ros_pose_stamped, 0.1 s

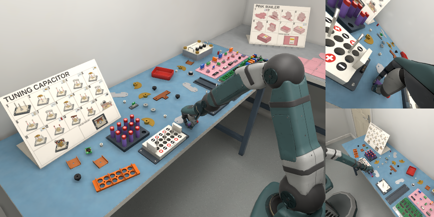R 533 -268 16, -3 -13 -99, 94 -35 2, 6, tips 15 31 125, 15 61 126, 6 44 74. Base. Camera 183 582 797, 40 -69 -60, -85 -52 3
pose: {position: {x: 0.5327, y: -0.2678, z: 0.0159}, orientation: {x: 0.821, y: 0.567, z: -0.050, w: 0.044}}
gripper: {position: 0.0060}
thumb: {thumb_x: 0.0148, thumb_y: 0.0314, thumb_z: 0.1248}
index: {index_x: 0.0154, index_y: 0.0613, index_z: 0.1262}
middle: {middle_x: 0.0059, middle_y: 0.0435, middle_z: 0.0736}
base: {forward: 0.0000, left: 0.0000, turn_left: 0.000}

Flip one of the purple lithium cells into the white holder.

pose: {position: {x: 0.5326, y: -0.2686, z: 0.0188}, orientation: {x: 0.817, y: 0.572, z: -0.054, w: 0.045}}
gripper: {position: 0.0020}
thumb: {thumb_x: 0.0148, thumb_y: 0.0338, thumb_z: 0.1243}
index: {index_x: 0.0155, index_y: 0.0588, index_z: 0.1255}
middle: {middle_x: 0.0059, middle_y: 0.0434, middle_z: 0.0725}
